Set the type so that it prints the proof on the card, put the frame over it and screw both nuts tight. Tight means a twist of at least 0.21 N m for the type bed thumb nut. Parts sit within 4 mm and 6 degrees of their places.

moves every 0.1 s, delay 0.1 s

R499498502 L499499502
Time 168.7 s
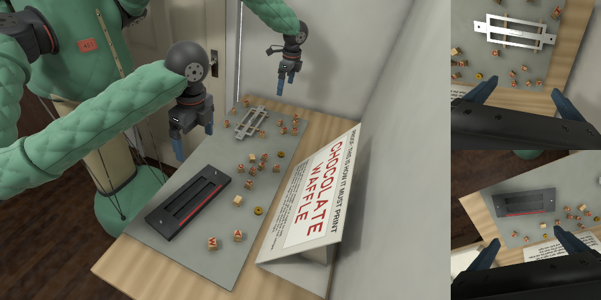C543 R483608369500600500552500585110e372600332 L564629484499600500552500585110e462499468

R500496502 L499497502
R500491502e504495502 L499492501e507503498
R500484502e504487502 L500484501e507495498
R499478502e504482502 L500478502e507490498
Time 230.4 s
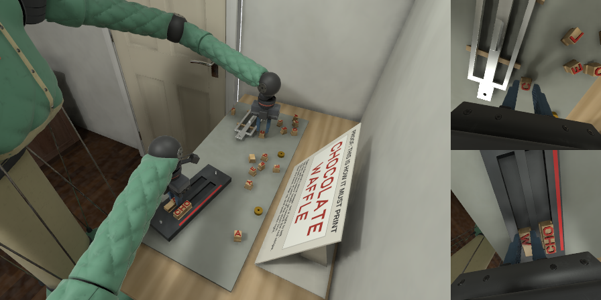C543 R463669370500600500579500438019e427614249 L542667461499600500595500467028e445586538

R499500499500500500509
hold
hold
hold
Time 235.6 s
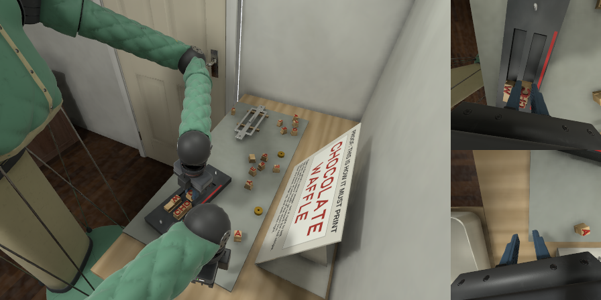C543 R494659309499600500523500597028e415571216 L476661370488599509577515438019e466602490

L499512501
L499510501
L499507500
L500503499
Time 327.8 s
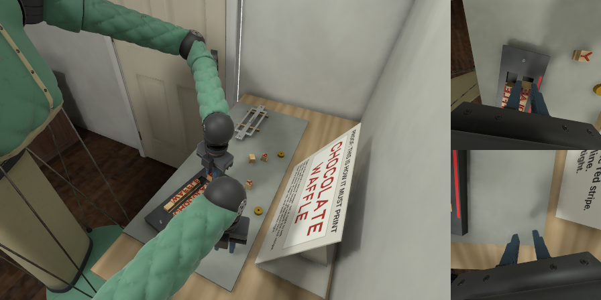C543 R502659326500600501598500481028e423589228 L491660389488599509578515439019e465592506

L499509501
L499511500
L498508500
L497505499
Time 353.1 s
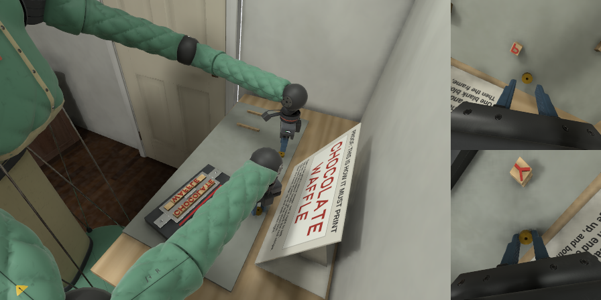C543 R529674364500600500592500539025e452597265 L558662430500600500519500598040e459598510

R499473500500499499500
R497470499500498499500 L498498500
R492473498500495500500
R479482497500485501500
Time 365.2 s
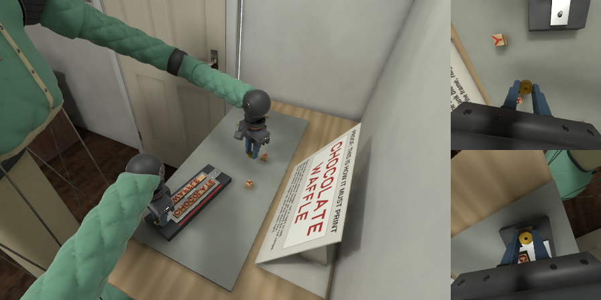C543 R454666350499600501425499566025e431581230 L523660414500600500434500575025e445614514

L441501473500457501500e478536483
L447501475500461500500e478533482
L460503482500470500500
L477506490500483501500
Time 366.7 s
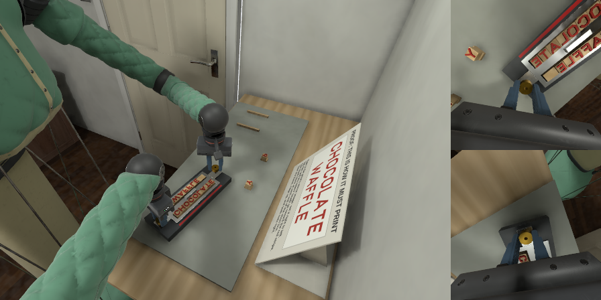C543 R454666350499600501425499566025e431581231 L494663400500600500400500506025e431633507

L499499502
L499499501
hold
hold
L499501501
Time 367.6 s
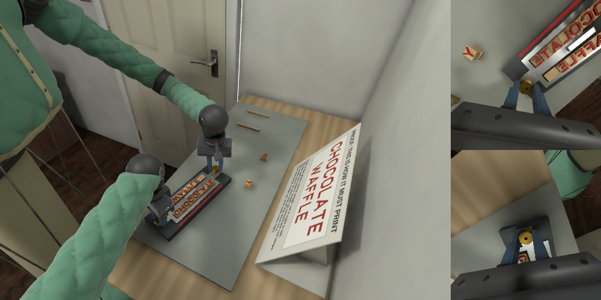C543 R454666350499600501425499566025e431581231 L494664401500600500400500506025e430634507

L499502501
L499501501
L499501501
hold
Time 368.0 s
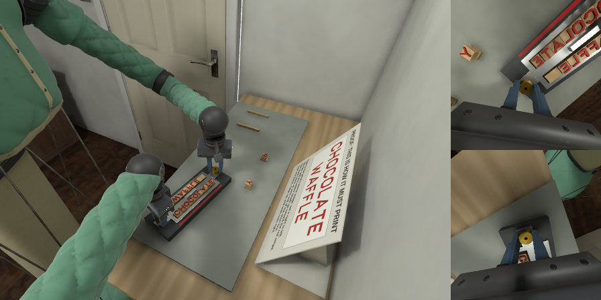C543 R454666350499600501425499566025e431581231 L494666401500600500400500506025e430634507

L499502501
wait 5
L500501500
L499501500
L498501501
hold
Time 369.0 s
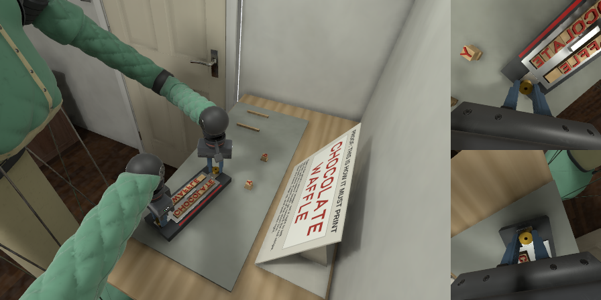C543 R454666350499600501425499566025e431581231 L494666401500600500400500506025e430634507

L497501502
hold
L498501503
L499501502
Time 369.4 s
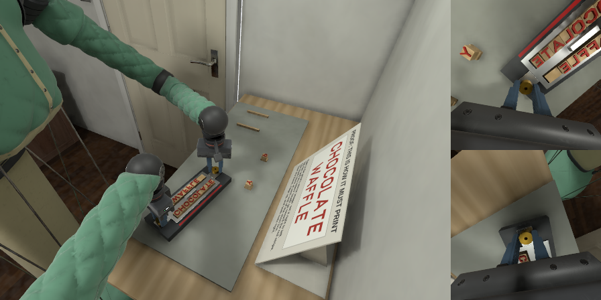C543 R454666350499600501425499566025e431581231 L494666401500600499400500506025e429634507

L500501501
hold
L501501500
L501501499
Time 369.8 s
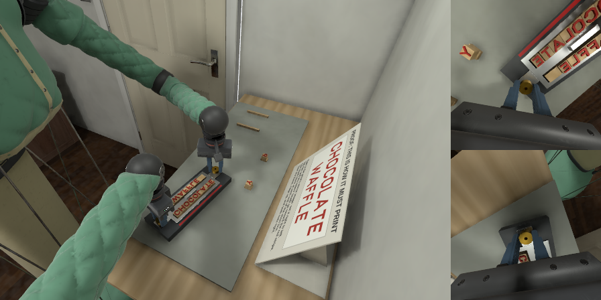C543 R454666350499600501425499566025e431581231 L494666401500600500400500506025e429634507

L500501498
L498501498
L497501499
L496500499
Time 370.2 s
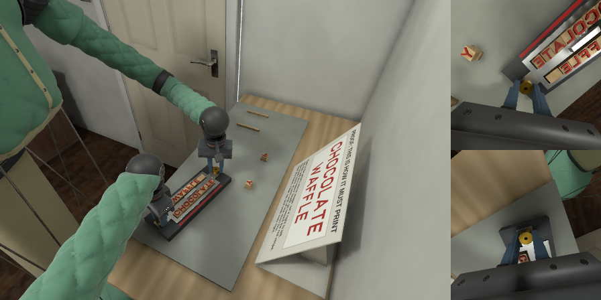C543 R454666350499600501425499566025e431581231 L494666401500600500400500506025e430634507

L498498500
L499499500
L499500500
L499501500
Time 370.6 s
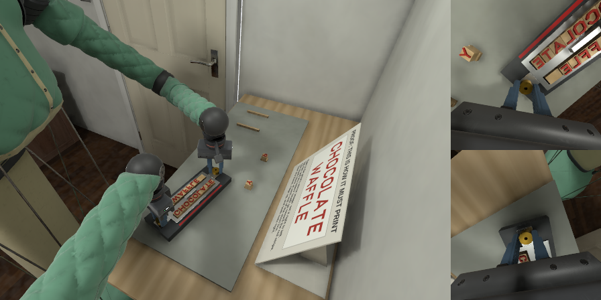C543 R454666350499600501425499566025e431581230 L494666401500600500400500506025e429634507

L499502500
L499503501
L499502501501500500500
hold
L499501501
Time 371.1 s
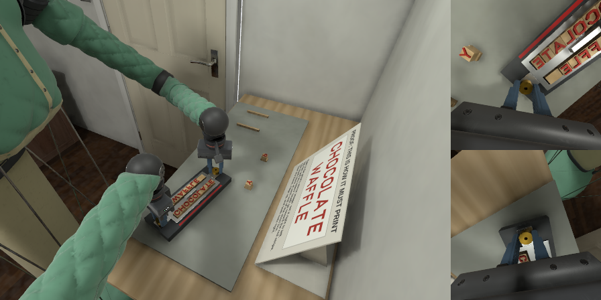C543 R454666350499600501425499566025e431581231 L494666401500600500400500506025e430634506

hold
hold
L499501500
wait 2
L498500501
hold
L498501501
L499501502
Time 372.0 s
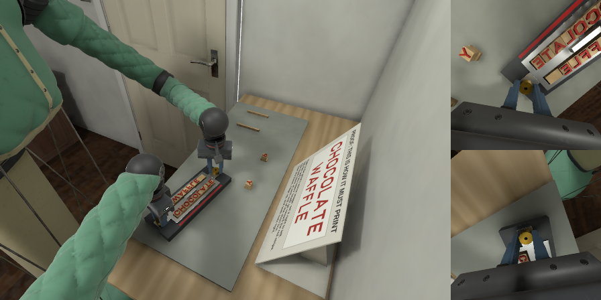C543 R454666350499600501425499566025e431581231 L494666401500600501400500506025e430634506

hold
hold
L500501502
L501501501
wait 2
L500501500
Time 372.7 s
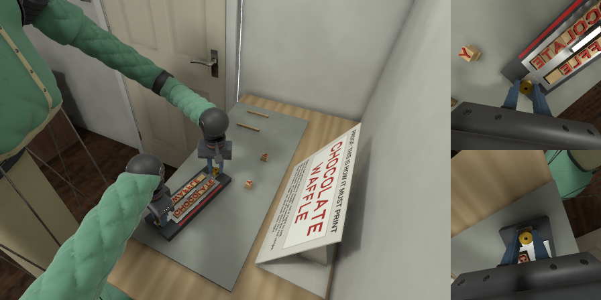C543 R454666350499600501425499566025e431581231 L494666401500600501400500506025e430634506

L500500499
hold
L499501499
hold
L498500499
L497500499
hold
L496501500
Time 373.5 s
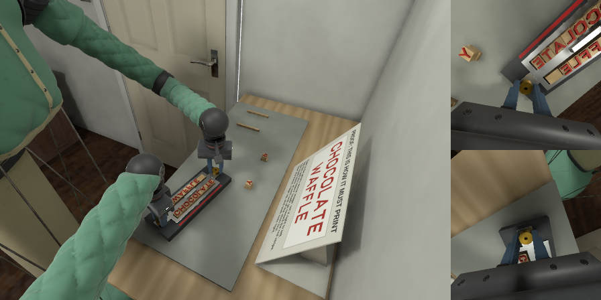C543 R454666350499600501425499566025e431581230 L494666401500600501400500506025e430635506

L496501501
hold
R499498500 L499498501500500500500
hold
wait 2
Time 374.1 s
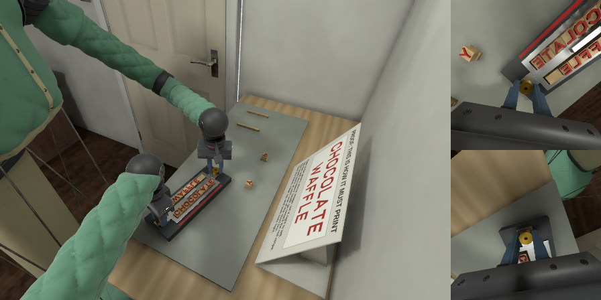C543 R454666350499600501425499566025e431581230 L494666401500600501400500506025e430635506

hold
R499498501500523499500 L499498500499523500500
R499498500499546499500 L498498500499547500500
R499498500499556499500 L498498500499557500500e523471514
R499498501500557500500 L499498500500558501500
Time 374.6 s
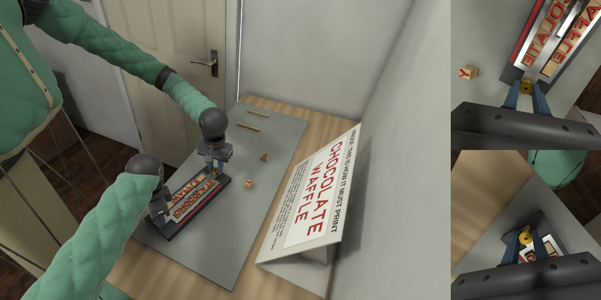C543 R454666350500600500459500591025e429584230 L494666401500600500412500547025e432630509

R499499501500557500500 L499498501500558500500
R499499500500556500500 L499498500500557500500e520473508
R499499500500556500500 L499498501500557500500
R499499500500556500500 L499498500500557500500
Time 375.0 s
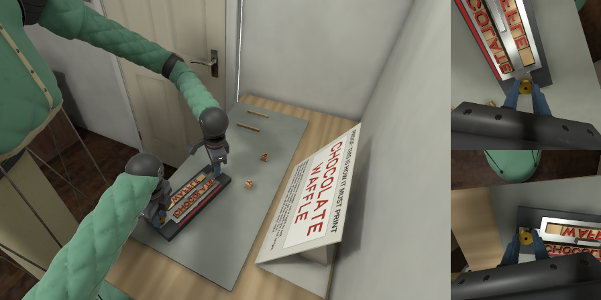C543 R454666350500600500541500591025e423593230 L494666401500600500478500597025e441618515

R499499500500556500500 L499498500501557500500e519475503
R499499500500555500500 L499498500500556500500
R499499500500556500500 L499498500500556500500
R499499500500557500500 L499498500500557499500
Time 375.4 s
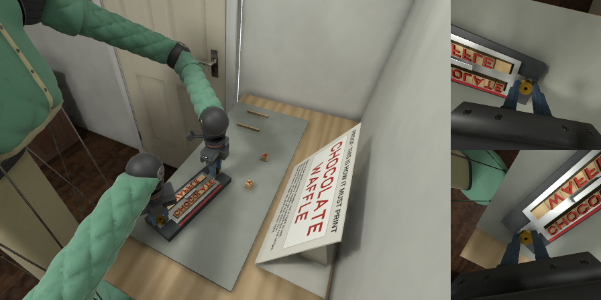C543 R454666350500600500595500531025e417602231 L494666401500600500558500581025e447608518

R498499500500556500500e489519506 L499498500500557499500e515477500
R498499500500556500500 L499498500500557500500
R498499500500556500500 L499498500500557500500
R498499500500556500500 L499498500500557499500
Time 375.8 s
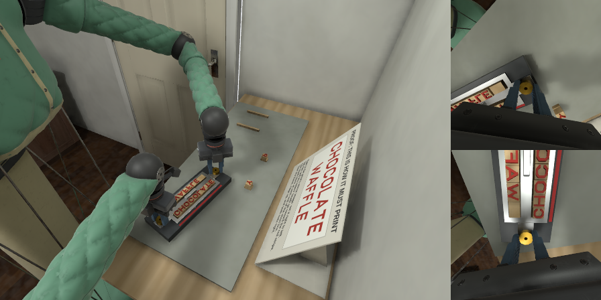C543 R454666350500600500587500450025e410610233 L494666401500600500599500511025e453598519

R498499500500556500500 L499498500500558500500e514478497
R498499500500555500500 L498498500500556500500
R498499500500556500500 L498498500500557500500
R498499501500556500500 L498498500500556500500
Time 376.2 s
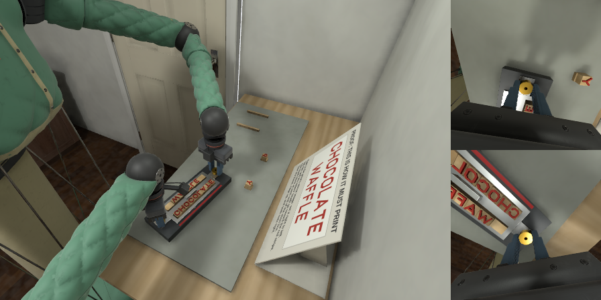C543 R454666350500600500521500402025e402620236 L494666401500600500574500432025e458589520

R498499501500556500500 L498498500500557500500e511481496
R498499501500555500500 L498498500500556500500
R498499501500555500500 L498498500500556500500
R498499501500556500500 L498498500500556500500
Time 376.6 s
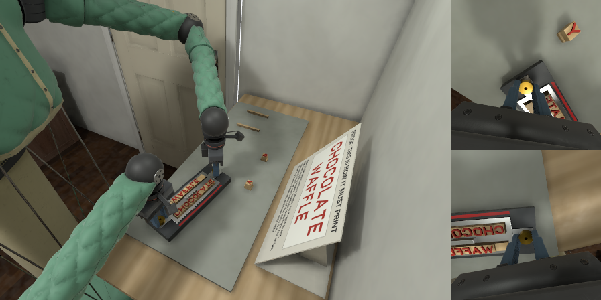C543 R454667350500600500441500419025e393631242 L494667401500600500497500400025e462581519

R498499501500555500500 L498498500500556500500e510483494
R498499501501552500515 L498498501500553500515
R498499501501533500511 L498498501500534500511
L498498501500513500500
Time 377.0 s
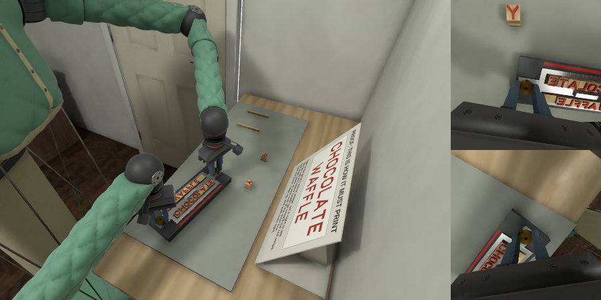C543 R454667350500600500402500483036e382644252 L494667401500600500428500430025e466573518

hold
R499499502500500500500 L500499500
R499499501
R499499500500496500500 L500499500500496500500
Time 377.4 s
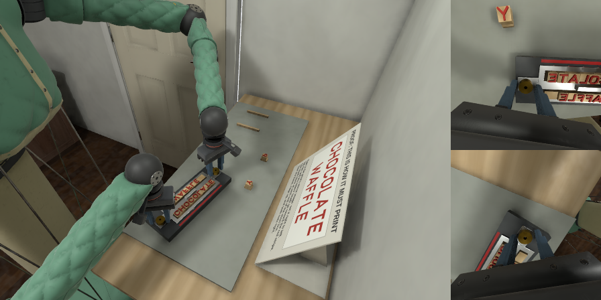C543 R454666350500600500401500487036e380646254 L494666401500600500425500434036e466573517

R499499500500477500500 L499498500500478500500
R499499501500457500500 L499498500500458500500e496513500
R500498500500447500500 L498499500500447500500
R499498500500447500500 L499499500500446500500
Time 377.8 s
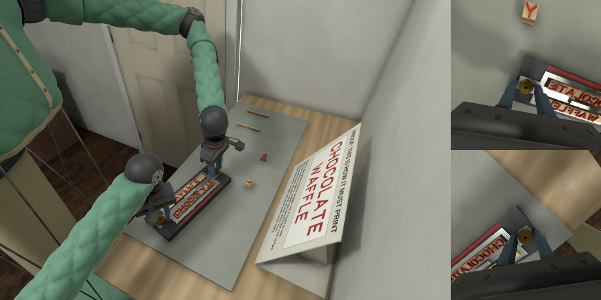C543 R454667351500600500416500446036e386640249 L494666401500600500459500409036e465575518

R499498500500447500500 L499499501500447500500
R499498500500446500500 L499499501500446500500
R499498501500447500500 L499499501500446500500e494516498
R499499501500446500500 L499499500501446500500
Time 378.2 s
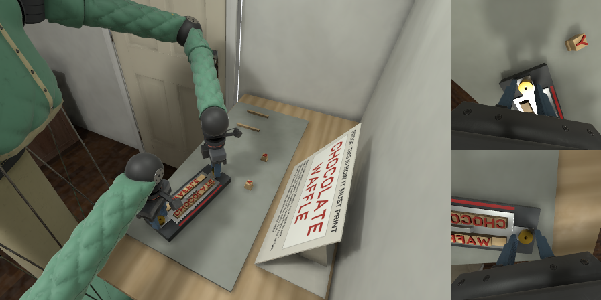C543 R454667350500600500480500402036e396628240 L494667401499600500538500408036e461583519

R499499500500447500500 L499499500501447500500
R499499500500446501500 L498499500500446499500
R499498501500447501500 L499498501500447499500
R499498500500447500500 L499499501500447500500
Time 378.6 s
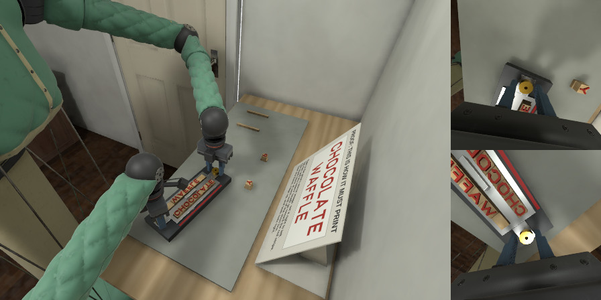C543 R454667350500600499557499418036e405618235 L494666400500600500593500463036e457591520

R499498500501447500500 L499500501500447500500e492519496
R500498501501446500500 L498499500500446500500
R499499501500446500500 L499498500500446500500
R499499500499446500500 L499499501500446500500
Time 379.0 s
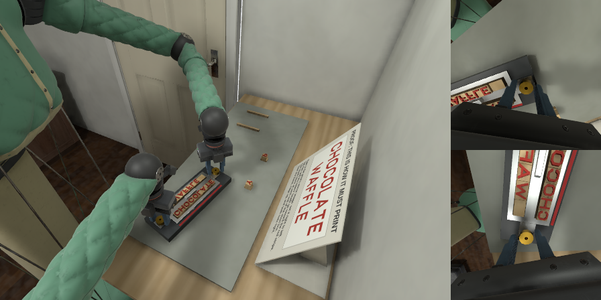C543 R454667350501600500599499484036e412608232 L494666401500600500591500542036e452599519

R499498500500447501500 L499499501500447500500e490520494
R499498501500445501500 L499499500500445500500
R499499501500446500500 L499499500500446499500
R499499501500446500500 L498500501500446500500
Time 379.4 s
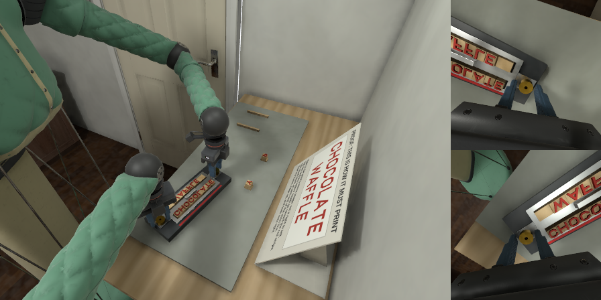C543 R454667350500600500580500560036e418600231 L494666400499600500533500594036e447608518

R499498501500446500500 L499499501500446500500e488522490
R499498501500447500500 L499499501501447500500
R499499501500446500500 L499499500501446500500
R499499501500446500500 L499499500500446499500
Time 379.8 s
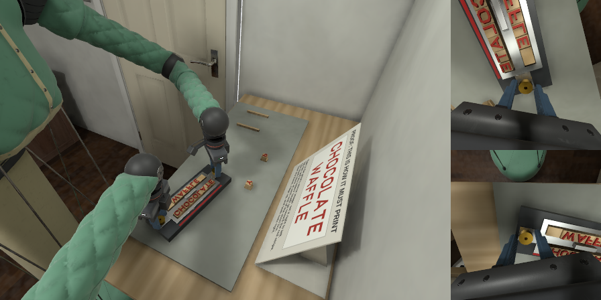C543 R454666350501600500522500598036e424592230 L494666401499600500464500593036e441618515

R499498501500445500500 L499499501500445499500e485524487
R499498501499447500500 L499499501500447499500
R499499501499447500500 L499499501500447500500
R499499501500450500483 L498499500500450500483e484525481
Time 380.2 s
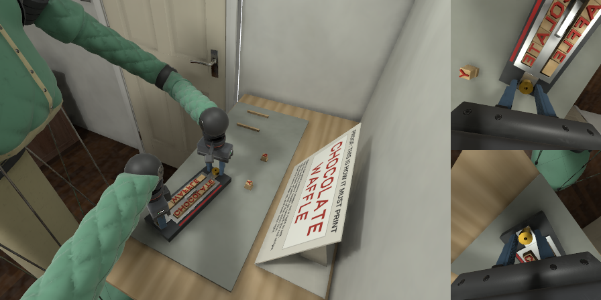C543 R454667350501600500445500583036e429584230 L494666401500600500408500538036e433629510

R499498500500469500500 L499499500500469500500
R499498500500488500500 L499499501500488499500
hold
hold
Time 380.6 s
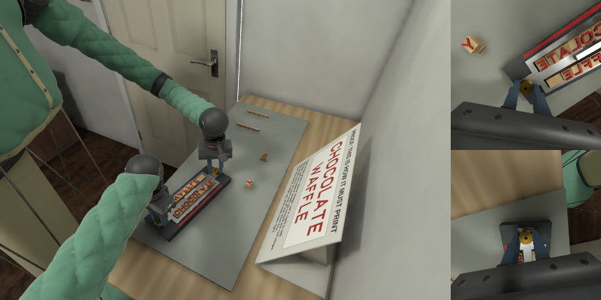C543 R454667350500600501412500548025e433579231 L494666401500600500400500491025e428637506

R499499501499500500493 L499499501501501500493
hold
R499499501500501500504
L499499501500500500504
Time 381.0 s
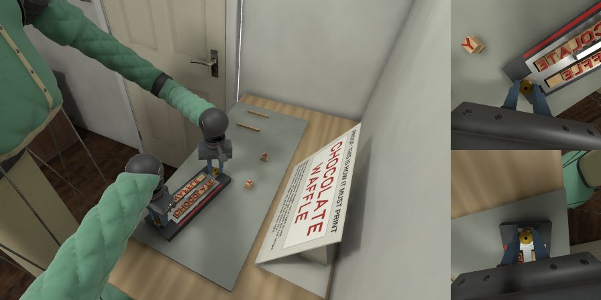C543 R454667350500600500412500548025e433579231 L494666401500600500400500491025e428636505

hold
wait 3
R499499501500523500500e498505501 L499499501500524500500
R499499501500547500500 L499499501500547500500
R499499501500556500500 L499499501500556500500
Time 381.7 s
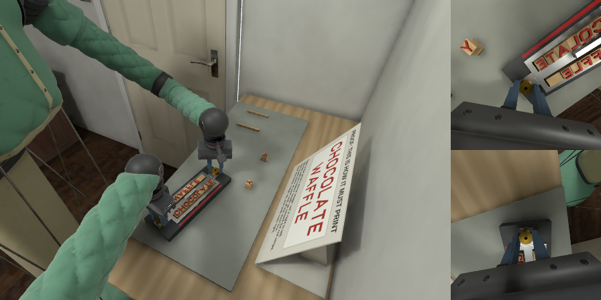C543 R454667350500600500419500559025e432580231 L494666401500600500400500505025e430634507

R499499501500557500500 L499499501500557500500e523472513
R499499501500557500500 L499499501500558500500
R499499501501557500500 L499499501500558500500
R499499501501557500500 L499499501500558500500e520473508
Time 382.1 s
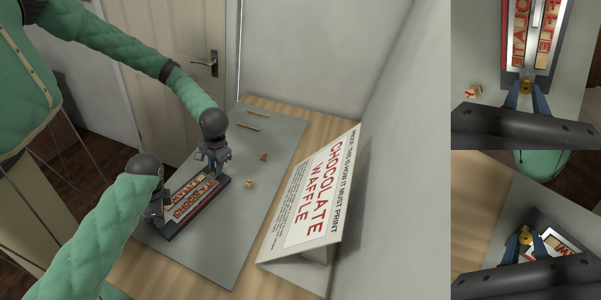C543 R454667350500600500480500598025e426589230 L494667401500600500428500569025e438623513

R499499501500557500500 L499499500500558500500
R499499501500556500500 L499499500500557500500
R499499501500557500500 L499499501500557500500
R499499501500557500500e488518503 L499499500500557500500e517475503
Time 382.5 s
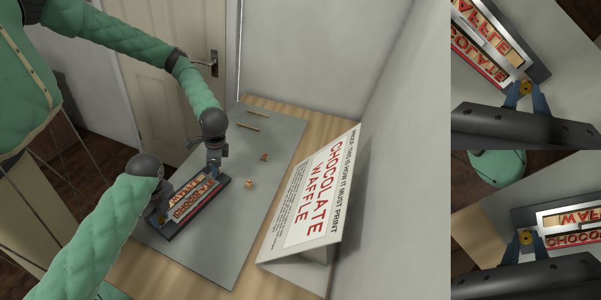C543 R454667350500600500567500574025e420597230 L494667401500600500516500599025e445612517

R499499501500556500500 L499499500500556500500
R499499501500557500500 L499499500500557500500
R499499501500557499500 L499499500500557500500
R499499501500555499500 L499499500500555500500e514479500
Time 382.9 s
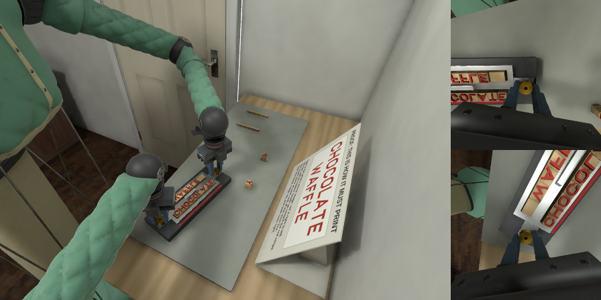C543 R454667350500600500600500497025e414606232 L494667401500600500585500552025e451602519

R499499501500556500500 L499499500500556500500
R499499501500557500500 L499499500500557500500
R499499501500556499500 L499499500500556500500
R499499501500558499500 L499499500500557500500
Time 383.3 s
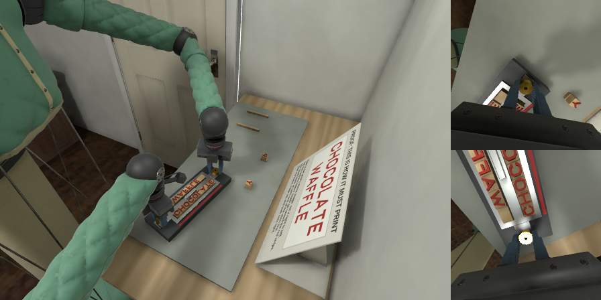C543 R454667350499600500565500424025e407616234 L494667401500600500596500473025e456593520

R499499501500558500500 L499499500500558500500e513479495
R499499501500556500500 L499499500500556500500
R499499501500557499500 L499499500500557500500
R499499501500556499500 L499499500500556500500
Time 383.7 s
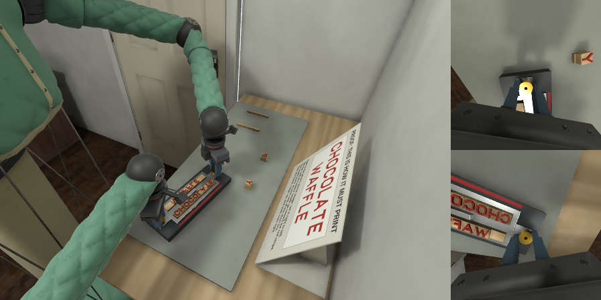C543 R454667350499600500485500401025e398626239 L494667401500600500543500410025e461584519

R498499501500557500500 L499499500500558500500
R498499501500557500500 L499499500500557500500e511481494
R498499501500552500515 L499499501500552500514
R498499501501533500511 L499499501500533500511
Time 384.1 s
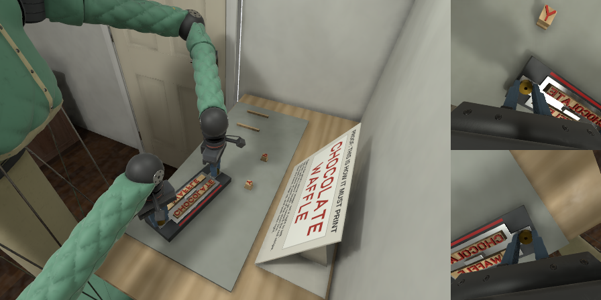C543 R454667350500600500416500445025e387639247 L494667401500600500461500408025e465576518

L499498501500512500500
R499499501500502500500 L499498500
hold
hold
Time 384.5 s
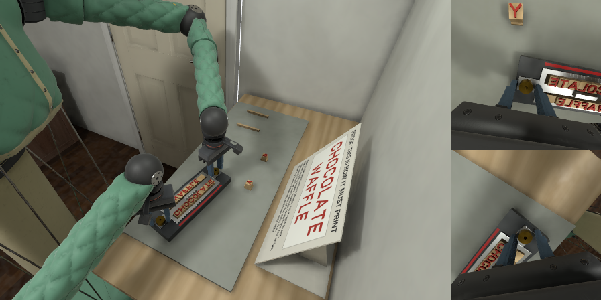C543 R454667350500600500404500472036e383643251 L494667401500600500435500424036e466573518

R499499500500496500500 L499499500500496500500
R499499500500476500500 L499499500500477500500
R499498500500455500500 L499499500500455500500
R500498500500446500500 L499499501500446500500
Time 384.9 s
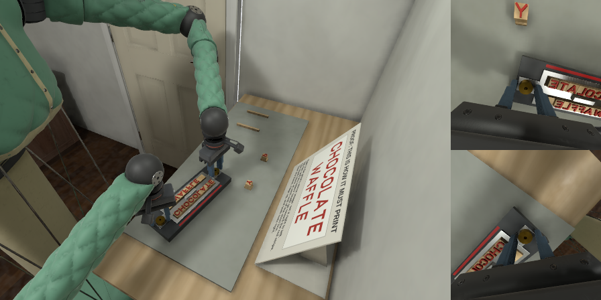C543 R454667350500600500409500458036e385641249 L494667401500600500447500415036e465575518

R499499500500443500500 L499499501500444500500e493518500
R499499500500442500500 L499499501500442500500
R499498501500444500500 L499498500500443500500
R499498501501444500500 L498498500501444500500
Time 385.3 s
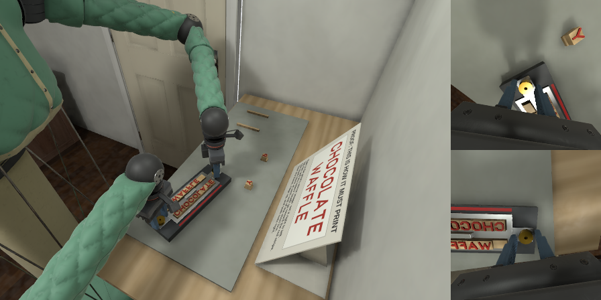C543 R454667350500600499470499404036e396628240 L494667401500600500528500404036e461582519

R499498500501443500500 L498499500501443500500
R499499500500443500500 L499499501500443499500e492519498
R499499501500442500500 L499499501500443499500
R499498501500444501500 L499499500500444500500
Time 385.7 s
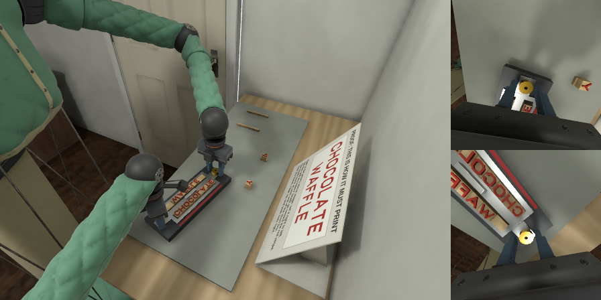C543 R454667350500600500552500415036e405617235 L494667401500600500591500458036e457591520

R499498500500443500500 L499500501500442500500
R499498500500443500500 L499499501500443500500e490521496
R499499501500443500500 L499499500500443500500
R499499501500444500500 L499499500500444500500
